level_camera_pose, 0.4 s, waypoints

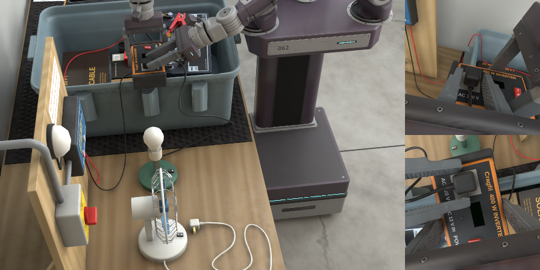R -187 1126 1390, 3 97 -22, -99 0 -13, 96. L -170 1093 1344, -89 45 -11, -13 0 99, 35. Camera 2036, -1 72 69, 100 2 0
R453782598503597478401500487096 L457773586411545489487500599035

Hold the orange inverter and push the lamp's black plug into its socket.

R453781598503597478401500488086 L459772586411544489487500599040
